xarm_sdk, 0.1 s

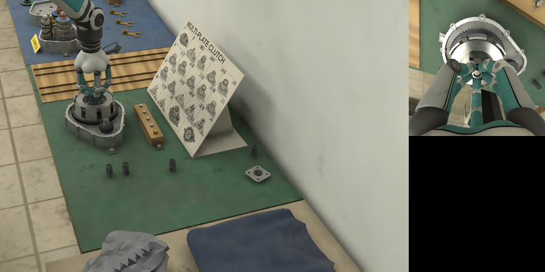R 504 360 923, 0 0 -100, -52 -86 0, 17, tips 0 -16 146, 16 -5 146, 10 14 146, -10 13 146, -15 -5 146. Base. Camera 200 -1163 1859, 34 74 -58, 92 -38 6
arm.set_servo_cartesian([504.2, 359.9, 923.2, -179.9, -0.1, -31.1])
arm.set_gripper_position(91)
arm.move_thumb(0.0, -15.6, 145.9)
arm.move_index(16.3, -4.8, 146.1)
arm.move_middle(9.8, 14.4, 146.3)
arm.move_ring(-9.7, 13.1, 145.9)
arm.move_little(-14.7, -5.3, 145.5)
base.move(0.0, 0.0, 0.0)

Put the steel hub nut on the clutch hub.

arm.set_servo_cartesian([504.2, 360.5, 924.1, -180.0, -0.1, -11.6])
arm.move_thumb(0.0, -16.0, 145.6)
arm.move_index(16.3, -4.9, 145.7)
arm.move_middle(9.3, 13.8, 145.7)
arm.move_ring(-8.9, 13.2, 145.3)
arm.move_little(-14.9, -5.0, 145.2)
